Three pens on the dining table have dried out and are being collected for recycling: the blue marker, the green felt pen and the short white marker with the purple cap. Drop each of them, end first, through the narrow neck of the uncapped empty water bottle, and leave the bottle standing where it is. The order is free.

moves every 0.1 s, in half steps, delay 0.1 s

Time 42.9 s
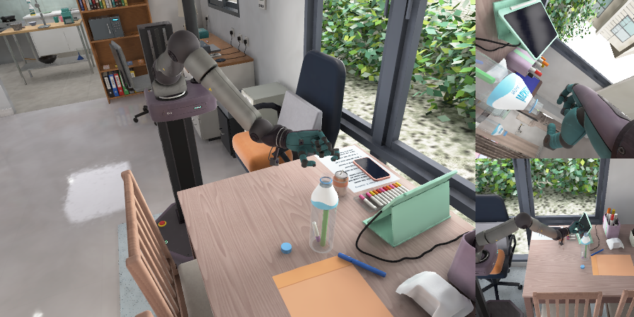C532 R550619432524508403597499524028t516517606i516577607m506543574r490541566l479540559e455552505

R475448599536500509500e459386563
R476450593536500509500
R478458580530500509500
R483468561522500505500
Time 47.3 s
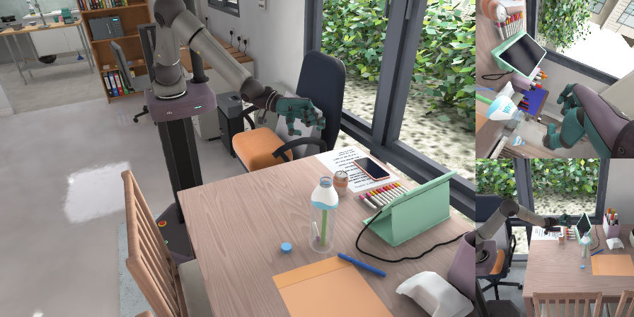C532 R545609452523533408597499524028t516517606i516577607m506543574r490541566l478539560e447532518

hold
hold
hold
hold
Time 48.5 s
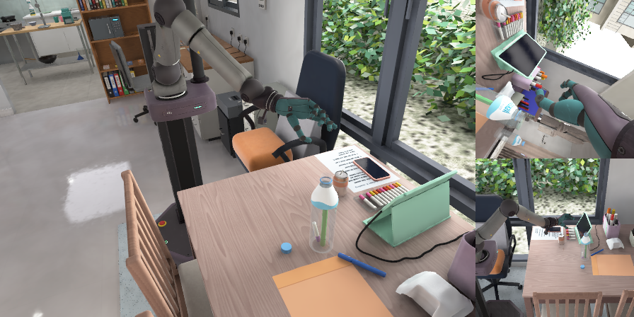C532 R545609452523533408597499524040t573581587i522639602m503635617r482615618l464582605e447532518

Rt486522486i504505495l495536485
Rt490508497m500508492r500507492l501510493
Rt495503500m500506494r500507493l501507493
R501500502503502495500t496501502
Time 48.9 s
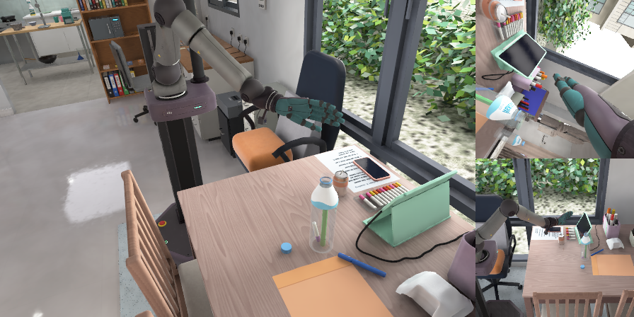C532 R545609452523533408597499524029t557603574i526643597m504652603r482643600l461619589e447532518

R508498501509502490500t498501500
R516494500515504480500t501500500
R523492502521506472500
R527490501524508467500
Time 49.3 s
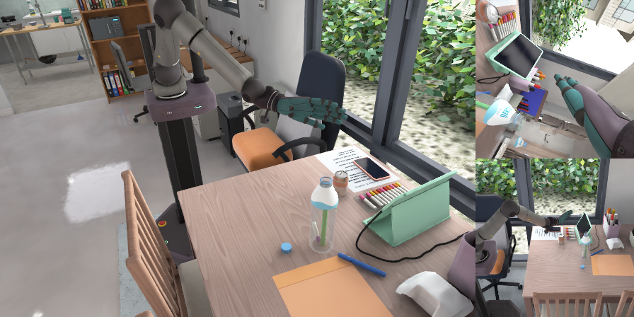C532 R547609452524537410597489521029t557604574i526643597m504653602r483645597l461623585e446533516

R530488501529508463500t499500500
R531488500529508463500
R530488499531508462500
R530488499529508460500e487530472
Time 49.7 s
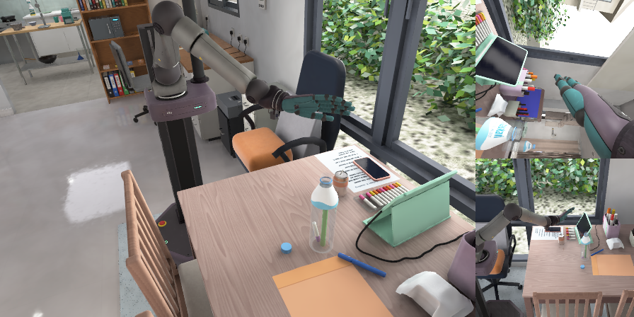C532 R553607452528547416593467513029t555604574i526643597m504653602r483645597l460623585e445537512

R530486496529508460500e487532469
R530486496529508460500e489534471
R528486493529510460500e491532474
R528486493529510460500
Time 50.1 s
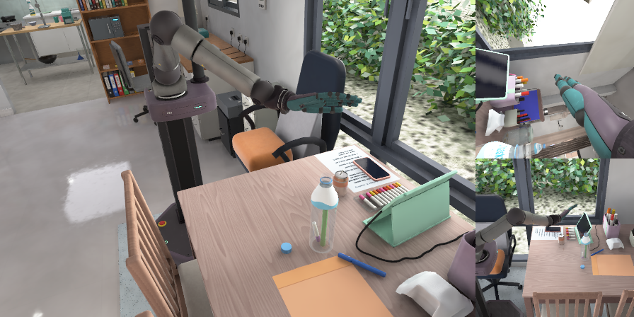C532 R559605451535553423584446501029t556604574i526643597m504653602r483645597l461623585e444544506

R526486491529510460500
R526486491531508462500
R525486490529508460500
R524488488529508460500
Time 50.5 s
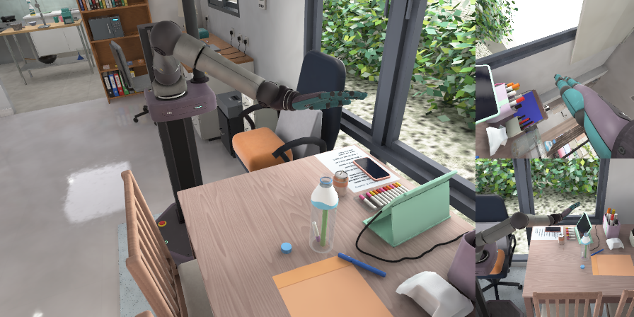C532 R564603450544558431570430486029t556604574i526643597m504653602r483645597l461623585e444550502

R524488488529508460500
R523488486529508460500e501544479
R523488486529508460500e502544480
R520490483531508462500e505546481
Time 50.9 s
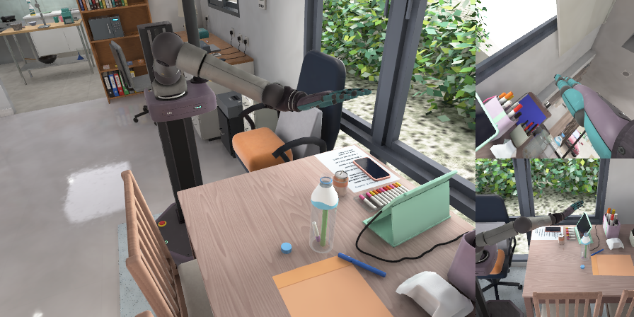C532 R568601448553558438553420470029t556604574i526643597m504653602r483645597l461623585e444558498

R520490483531508462500
R519492482531508462500
R519492482529510460500
R517494480529510460500
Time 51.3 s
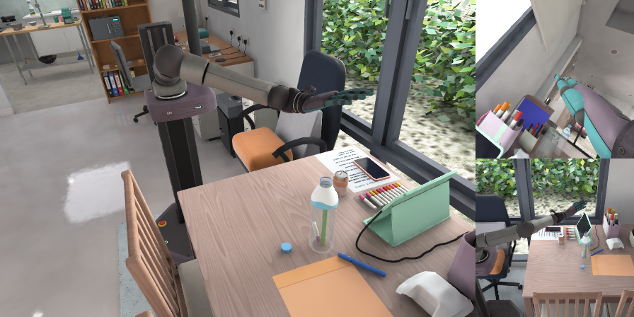C532 R572600445563556446534418454029t556604574i526643597m504653602r483645597l461623585e446566496

R517496480529510460500
R515498477529510460500
R513498479529508460500
R513498479529508460500
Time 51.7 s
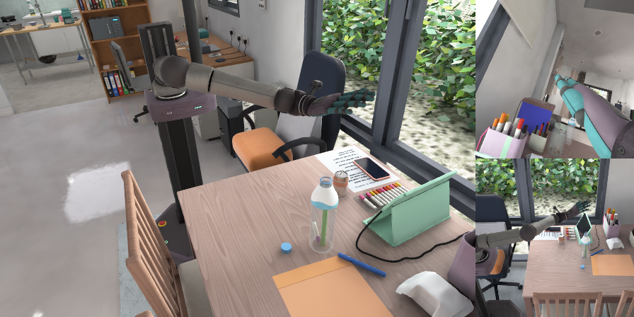C532 R576599442572550451513422439029t556604574i526643597m504653602r483645597l461623585e449574494

R515500477529508460500e522548498
R514502476529510460500
R514504476531510462500
R514506476531510462500
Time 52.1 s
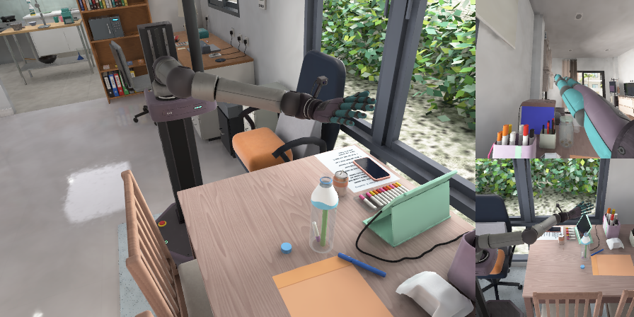C532 R579599438579542455494433426029t556604574i526643597m504653602r483645597l461623585e452582494

R514506476529508460500
R512510474529508460500
R512510474529508460500
R512512474531510462500
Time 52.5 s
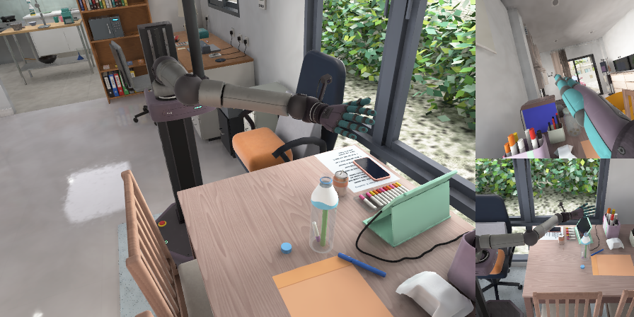C532 R582599434585531458477450417029t556604574i526643597m504653602r483645597l461623585e457589496

R512514474531510462500
R512516474529510460500
R512520474529508460500
R512520474529510460500e547532526
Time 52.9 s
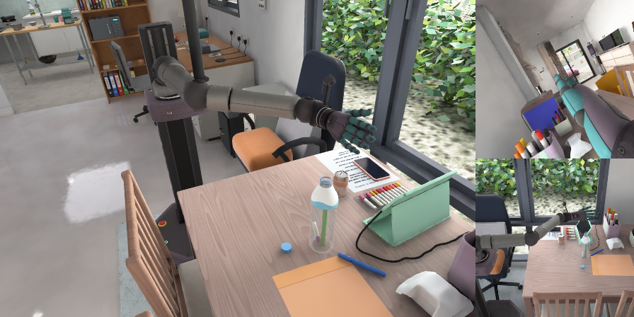C532 R585601429589519458464471411029t556604574i526643597m504653602r483645597l461623585e463595499

R514520476531510462500e546530530
R513520479529508463500
R512522480526508465500
R509518482521506472500
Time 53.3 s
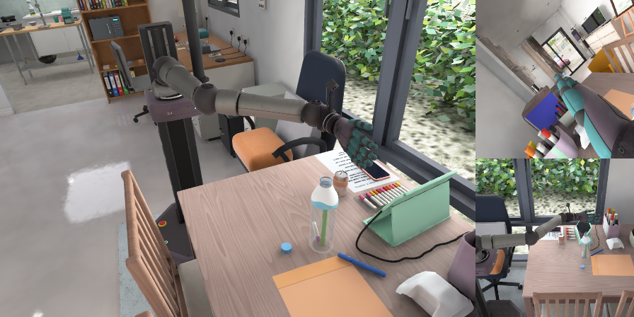C532 R587604425589508456456494410029t556604574i526643597m504653602r483645597l461623585e470600503

R507516486516506479500
R502510493510504487500
hold
hold
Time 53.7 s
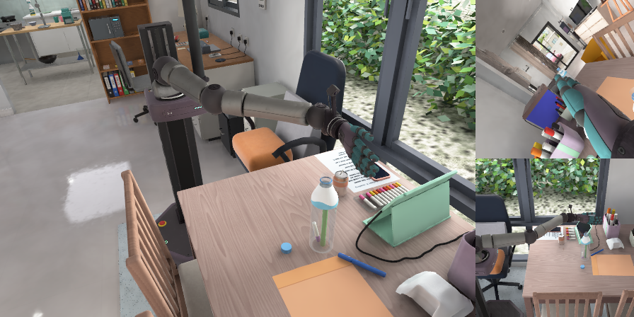C532 R589606424589503454454505411029t556604574i526643597m504653602r483645597l461623585e474601506

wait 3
R497504500
R497510500e505506503
R498522501e503516503
R497536503e503530500
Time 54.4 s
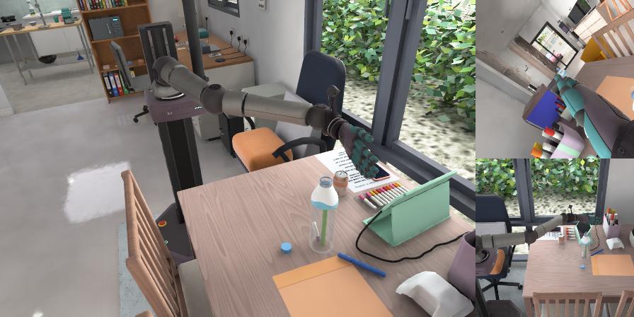C532 R589607423589503454454505411029t556604574i526643597m504653602r483645597l461623585e475603506

R497546503e501540502
R496556501e503546503
R496558501e503546503
R497556503e504544502
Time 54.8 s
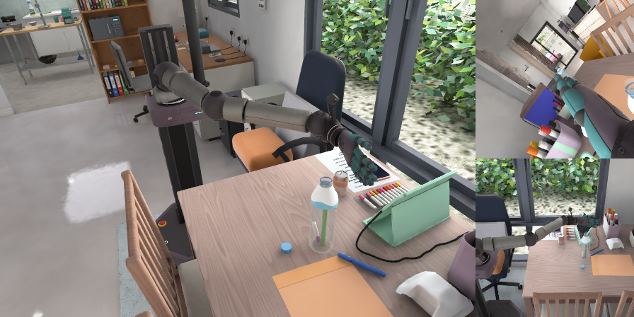C532 R589615423589503454454505411029t556604574i526643597m504653602r483645597l461623585e475611506

R497552503e503546500
R498556501e504548502
R498556501e503552500
R498562501e504554502
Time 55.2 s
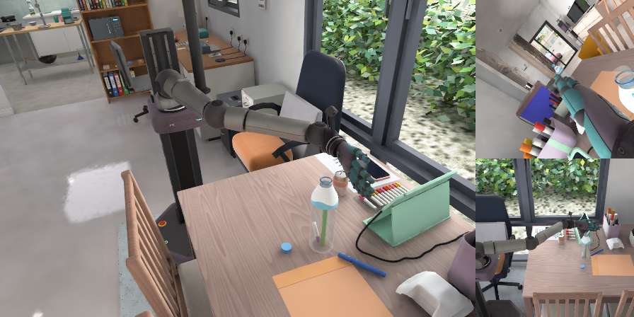C532 R589624423589503454454505411029t556604574i526643597m504653602r483645597l461623585e475619507

R497560503e501554502
R497554503e501548502
R497550503e501544502
R497546503e503540500
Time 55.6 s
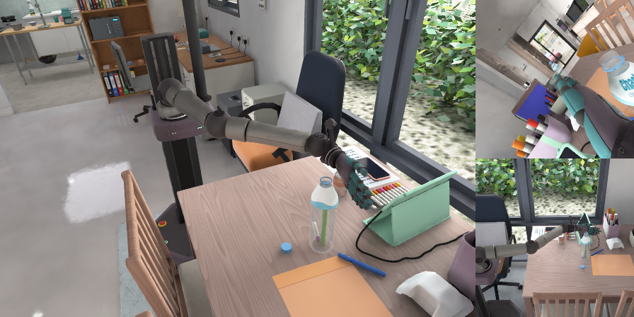C532 R589633423589503454454505411029t556604574i526643597m504653602r483645597l461623585e475628507

R498548501e503542500
R497552500e503546500
R497556500e503552500
R497558503e500554500
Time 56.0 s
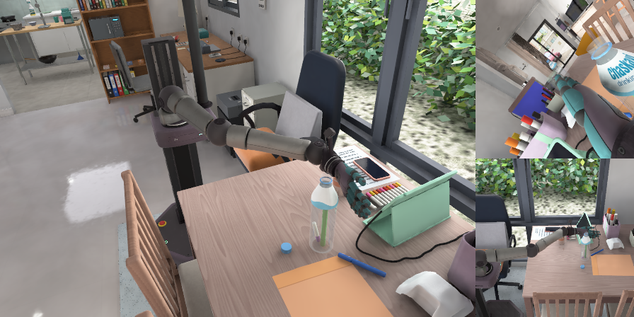C532 R589641423589503454454505411029t556604574i526643597m504653602r483645597l461623585e475637507

R497558503e501554502
R497552503e501546502
R497546500e503540500
R498550501e503542500
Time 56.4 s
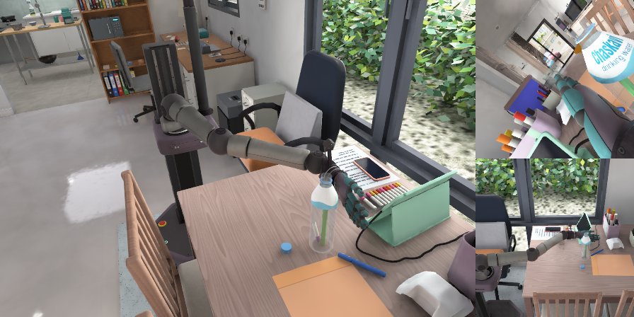C532 R589650423589503454454505411029t556604574i526643597m504653602r483645597l461623585e475645507

R498554501e503548500
R498560501e503554500
R497562500e501556502
R496562501e500556500
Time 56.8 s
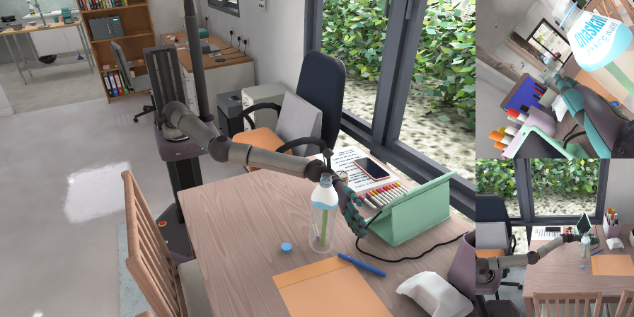C532 R589659423589503454454505411029t556604574i526643597m504653602r483645597l461623585e475655507

R497558503e500552500
R497550503e500548500
R498542501e502542499
R497532500e502532499
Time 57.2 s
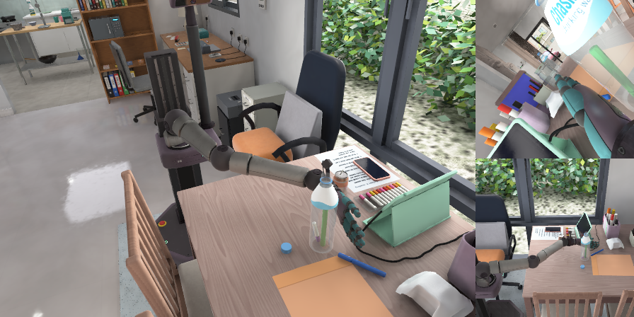C532 R589668423589503454454505411029t556604574i526643597m504653602r483645597l461623585e475664507

R497520500e500520500
hold
hold
hold
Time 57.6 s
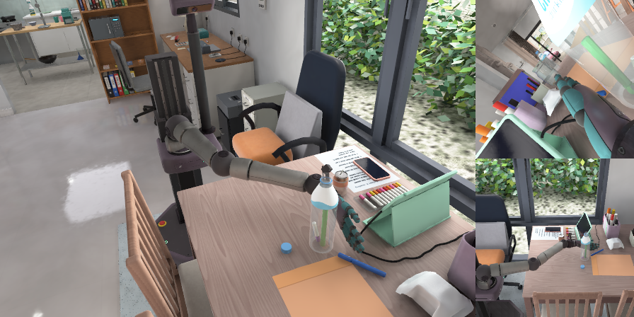C532 R589671423589503454454505411029t556604574i526643597m504653602r483645597l461623585e475667506

hold
R498502501
hold
R498504501
R506512498501496502500
R515524493501494502500
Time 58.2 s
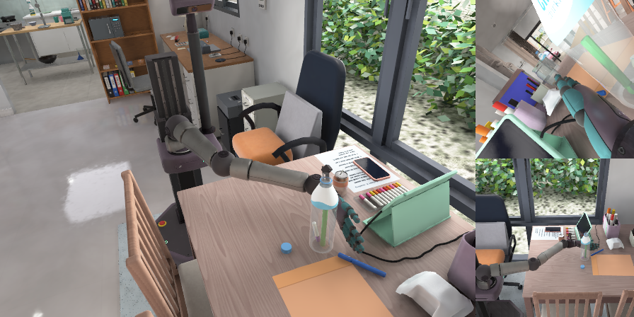C532 R589672423589503454454505411029t556604574i526643597m504653602r483645597l461623585e475667507

R519532489501494502500
R518536487
R509530490
R502524490
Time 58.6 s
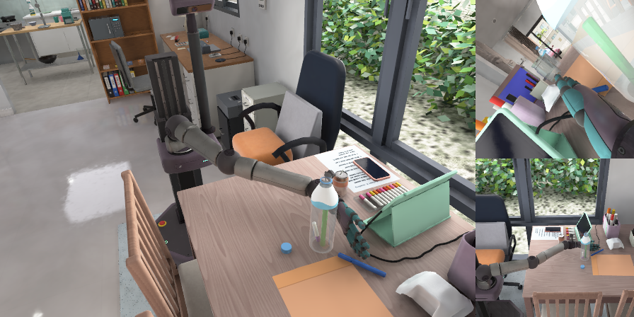C532 R592677421590504457457506410029t556604574i526643597m504653602r483645597l461623585e482669513

R493514488
R487506485
R483502480500502500500
R479500478
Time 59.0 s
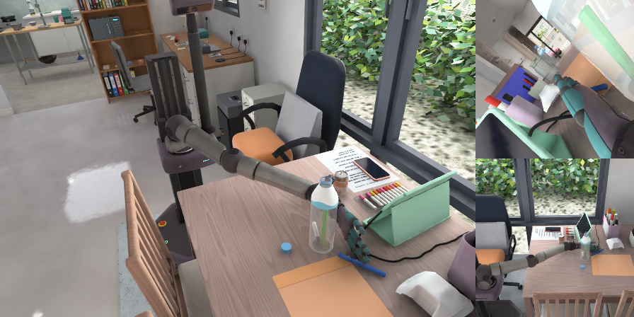C532 R591679419590504457456506410029t556604574i526643597m504653602r483645597l461623585e484669515

R482500481
R483500486
hold
hold
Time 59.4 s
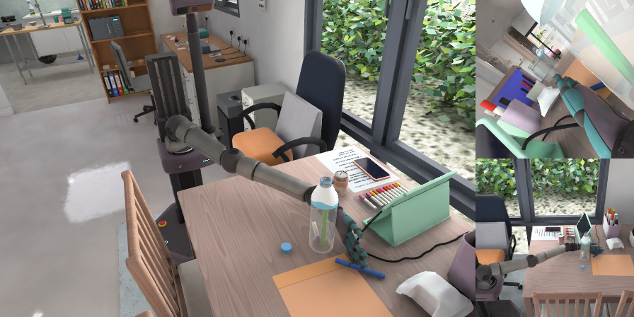C532 R589679416590504456456506410029t556604574i526643597m504653602r483645597l461623585e483669514

hold
R501506502496498511500
R503512503494496524500
R504520502489492537500
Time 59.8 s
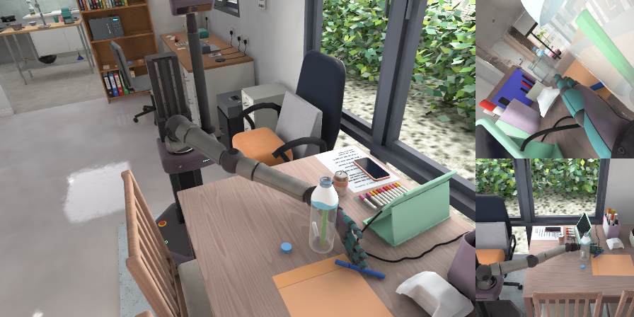C532 R589680416590508457456502410029t556604574i526643597m504653602r483645597l461623585e484669515

R502526499489492543500
R497530497487492544500
R495530497486492543500
R491522495490496532500
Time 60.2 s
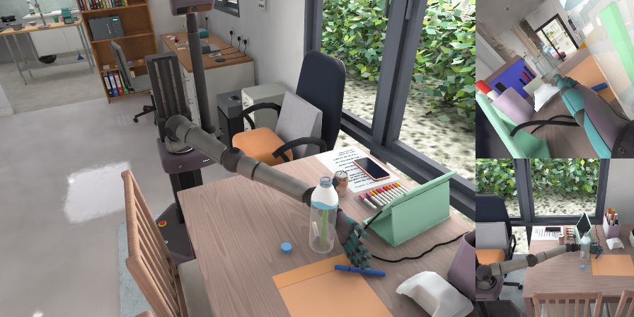C532 R590685416588526460462486409029t556604574i526643597m504653602r483645597l461623585e484669516

R489512493
R492504496
hold
hold
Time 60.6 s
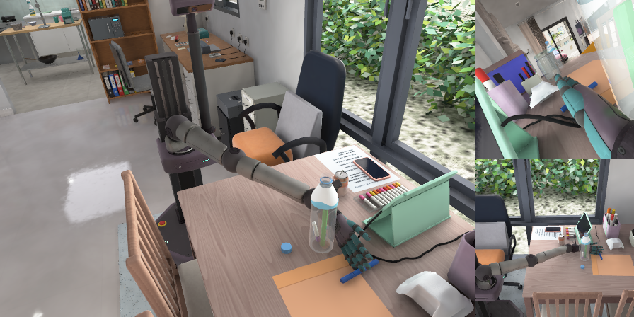C532 R588686415586532460464481409029t556604574i526643597m504653602r483645597l461623585e484669515

hold
hold
R498496507
R499492511
R504476515498498501500
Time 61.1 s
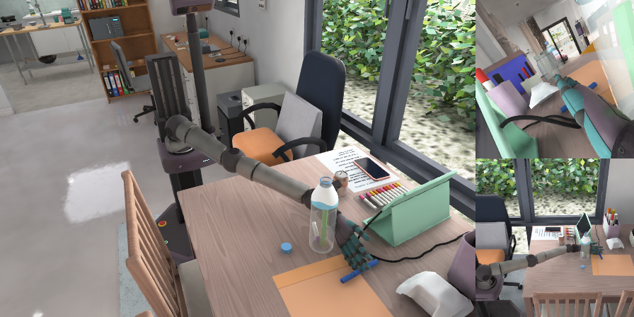C532 R588686415586532459464481409029t556604574i526643597m504653602r483645597l461623585e482669513

R508460516
R516434523497496505500
R519412529495494507500
R520388533491492508500
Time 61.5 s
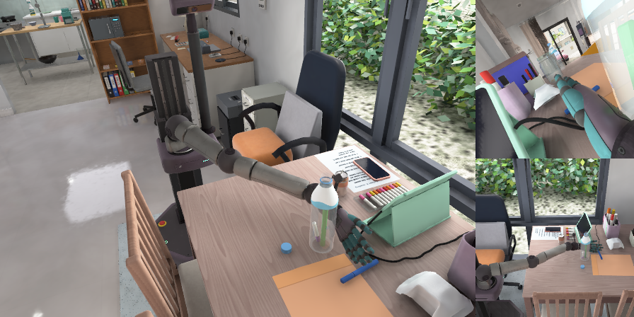C532 R590679418586533460465479409029t556604574i526643597m504653602r483645597l461623585e480665511

R518372537488490507500
R514360535485490507500e481440487
R507354533482490507500
R500352528479488507500
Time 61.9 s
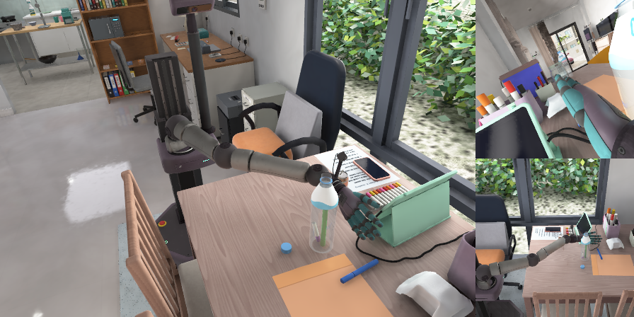C532 R593659423586534462471472409029t556604574i526643597m504653602r483645597l461623585e477656507

R491352523477488506500
R480354517474488506500
R471354511471488509500
R457358505466488510500e453436481
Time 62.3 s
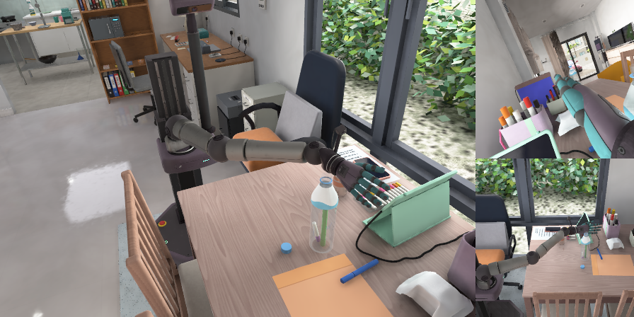C532 R592635426587533463478459411029t556604574i526643597m504653602r483645597l461623585e471646505

R445364496462486511500e441440479
R430380485459486516500e434444474
R418400477457486520500
R409436466458488524500
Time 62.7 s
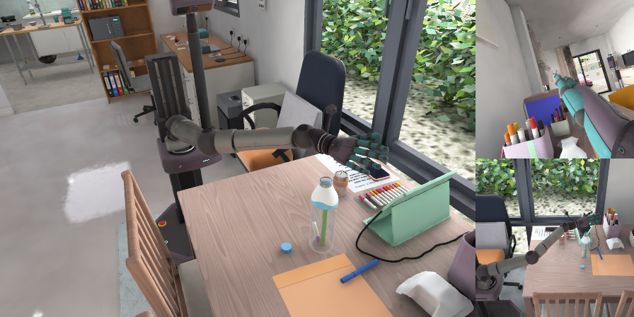C532 R584613425587531463488440421029t556604574i526643597m504653602r483645597l461623585e461637500

R405470457462488529500
R404510450467488535500
R406544446474488540500
R411576446479488543500
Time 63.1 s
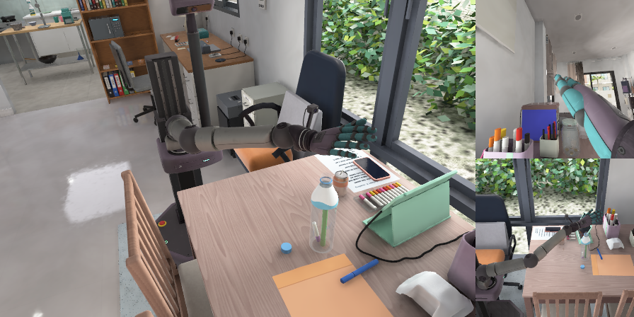C532 R570609418584538462505424435029t556604574i526643597m504653602r483645597l461623585e446631496

R417598447485490544500
R424614452490490545500
R429622455493490545500
R434628461497488544500
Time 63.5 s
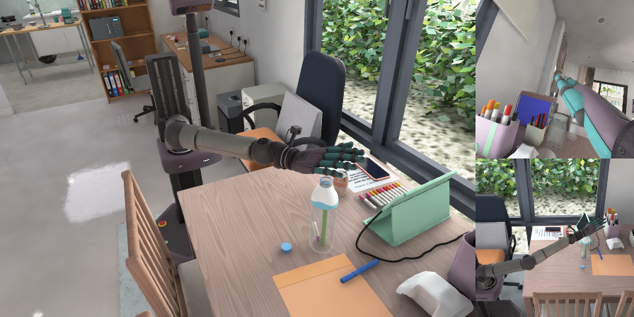C532 R557625409575554462527422443029t556604574i526643597m504653602r483645597l461623585e439624497

R438632466499488543500
R443634472500488541500
R448636478502488543500
R452638483503488541500
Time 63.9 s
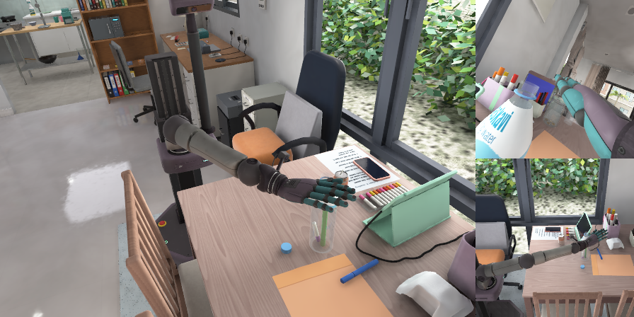C532 R547646403563570466548430447029t556604574i526643597m504653602r483645597l461623585e440624497

R454638486503486541500
R458642490505486540500
R464644494505486540500
R474644500505484540500
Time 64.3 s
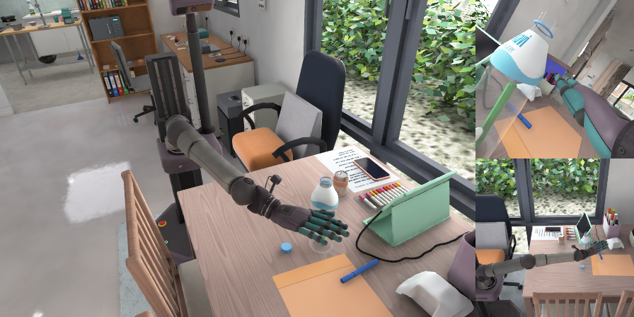C532 R540669400548583472567445450029t556604574i526643597m504653602r483645597l461623585e444629496

R484640506505484540500
R502622512502484534500
R518600516502488527500
R528566518501492517500
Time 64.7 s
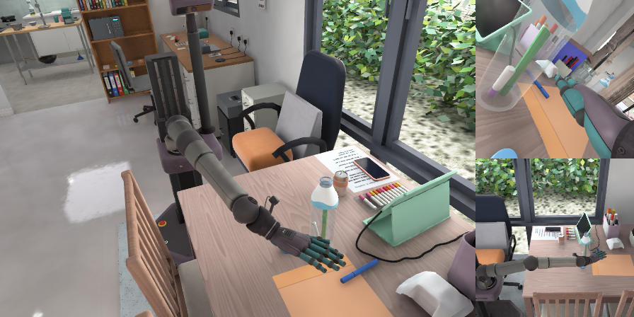C532 R538691401532592477581461456029t556604574i526643597m504653602r483645597l461623585e452640495

R530540517
R520516509
R511506507
hold
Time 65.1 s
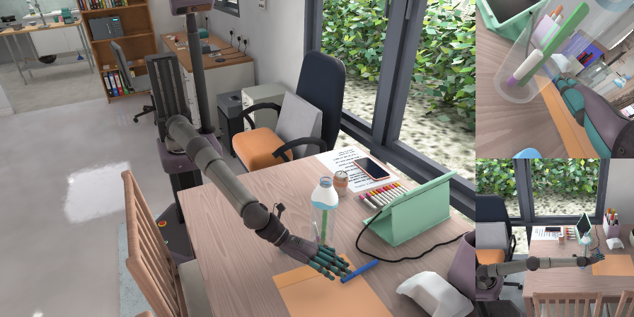C532 R542698403527594478584466458029t556604574i526643597m504653602r483645597l461623585e457645496

hold
hold
R498506501498500507500
R501510502496502514500
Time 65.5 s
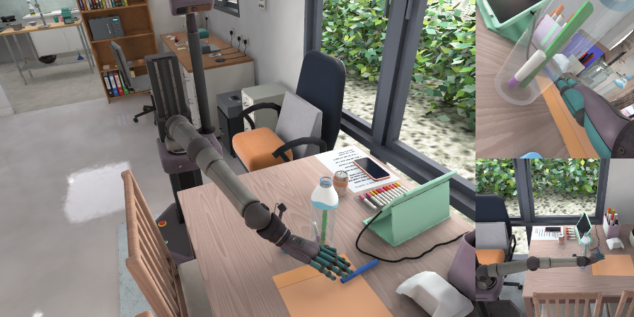C532 R542698403526594478584467458029t556604574i526643597m504653602r483645597l461623585e457645496

R501516502495502519500
R501518502496504517500
R498518501496502511500
R497518503
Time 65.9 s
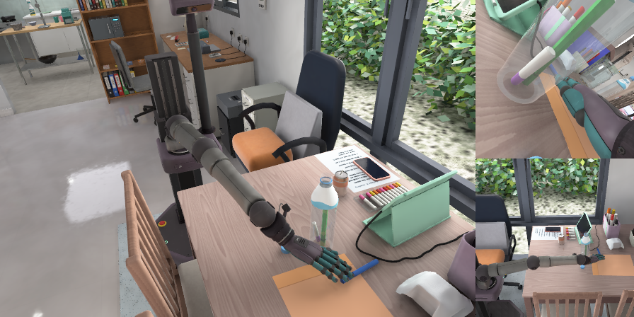C532 R542701403517595476587474457029t556604574i526643597m504653602r483645597l461623585e461647498

R497512503
hold
R498504501
hold
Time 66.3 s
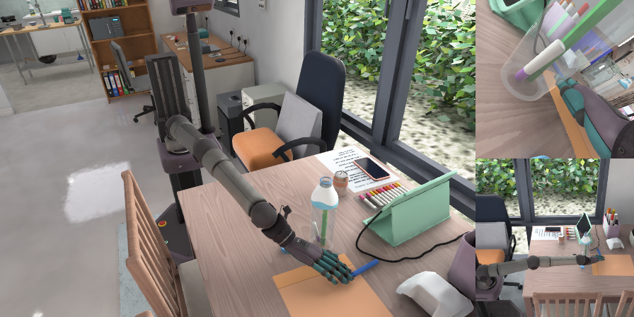C532 R542702403516595475587474457030t556604574i526643597m504653602r483645597l461623585e461647498

hold
hold
R494500502
R488502502
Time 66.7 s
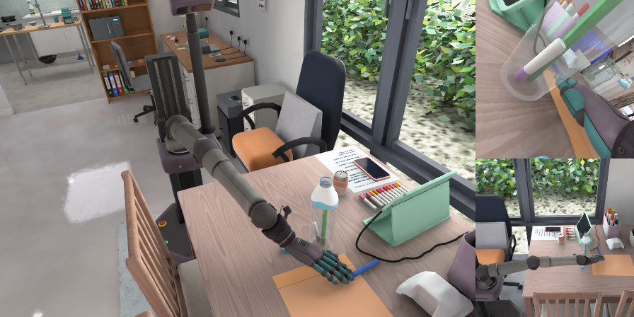C532 R542702403516595475587474458030t556604574i526644597m504653602r483645597l461623585e461648498

R480500498
R471500496
R464500494
R461502494
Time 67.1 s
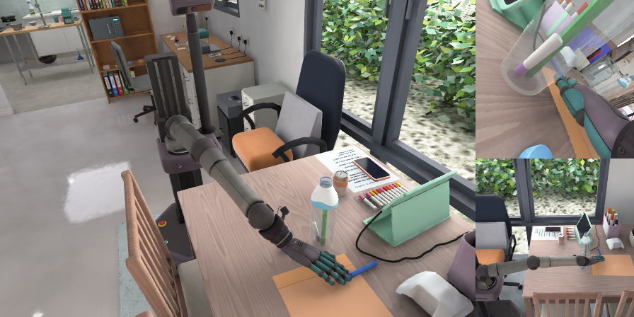C532 R539702402516595475587474457030t556604574i526644597m504654602r483645597l461623585e458645497

R466500494
R471500496
hold
hold
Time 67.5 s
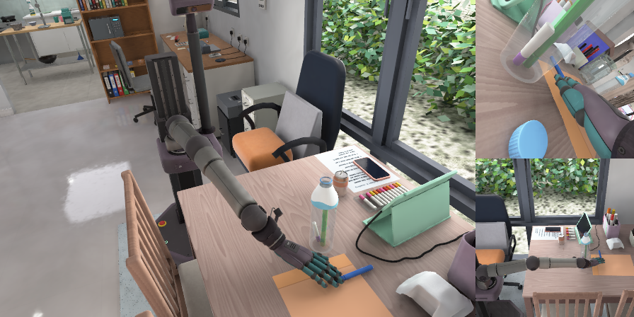C532 R534702401516595475587474458030t556604574i526644597m504654602r483645597l461623585e455642496

R494500499
hold
hold
hold
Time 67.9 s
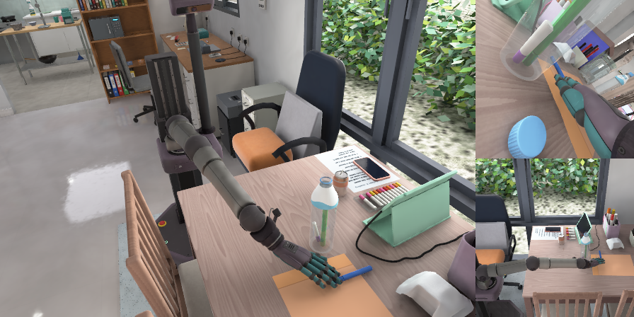C532 R534702401516595475587474458030t556604574i526644597m504653602r483645597l461623585e455642496

R493500504501502502500
R485500504500506503500
R472498507501510504500
R459496510501514507500
R447494515502520509500e495420522
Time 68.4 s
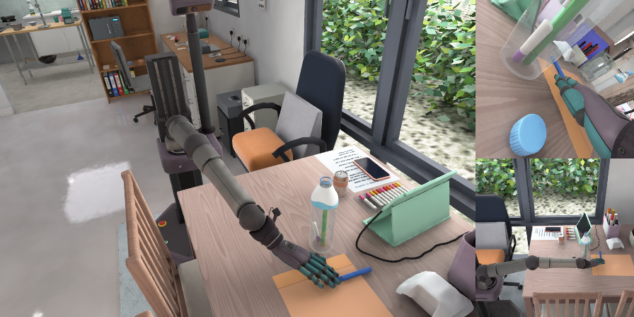C532 R531702401514596475586476455030t556604574i526644597m504654601r483645597l461623585e453637497

R438492520500524510500
R431492523502528512500
R428492526502530512500
R429492527503528510500
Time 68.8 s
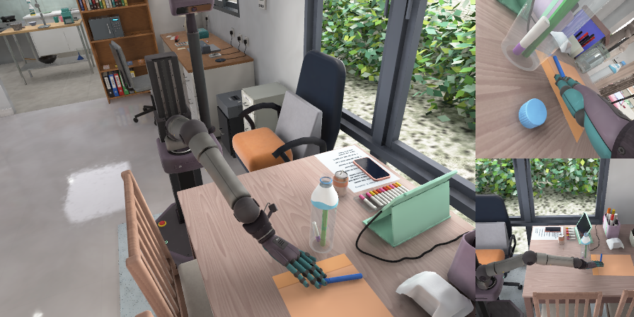C532 R522701404505596474580481443030t556604574i526644597m504654601r483645597l461623585e453623502

R435494528502526509500
R444496526502524506500
R454498523503520503500
R467498517501514502500
